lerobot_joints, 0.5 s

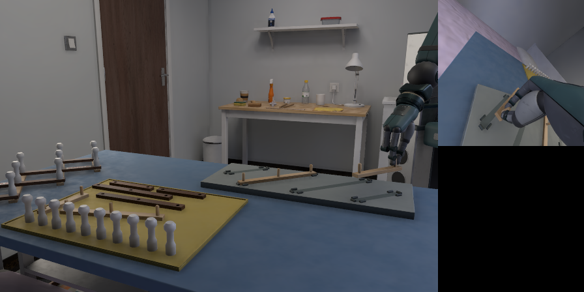R joints 75 13 131 -5 0, 195 -461 888, 1 -7 -100, 26 -96 7, 0, tips 15 36 124, 16 55 126, 7 44 68. Torso joints 549. Base. Camera 893 -1173 1127, -92 33 -22, 34 94 -1
{"j1.pos": 75.5, "j2.pos": 13.4, "j3.pos": 130.7, "j4.pos": -4.9, "j5.pos": -0.4, "grip.pos": 0, "thumb_x.pos": 15.5, "thumb_y.pos": 35.9, "thumb_z.pos": 123.9, "index_x.pos": 16.4, "index_y.pos": 55.1, "index_z.pos": 125.6, "middle_x.pos": 6.6, "middle_y.pos": 44.1, "middle_z.pos": 68.2, "t1.pos": 549.1, "forward.pos": 0.0, "left.pos": 0.0, "turn_left.pos": 0.0}

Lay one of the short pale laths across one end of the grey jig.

{"j1.pos": 75.7, "j2.pos": 20.6, "j3.pos": 131.6, "j4.pos": -13.1, "j5.pos": -0.6, "grip.pos": 0, "thumb_x.pos": 16.0, "thumb_y.pos": 39.8, "thumb_z.pos": 122.9, "index_x.pos": 16.5, "index_y.pos": 51.5, "index_z.pos": 124.5, "middle_x.pos": 6.5, "middle_y.pos": 44.0, "middle_z.pos": 68.8, "t1.pos": 549.2, "forward.pos": 0.2, "left.pos": 0.0, "turn_left.pos": 0.0}
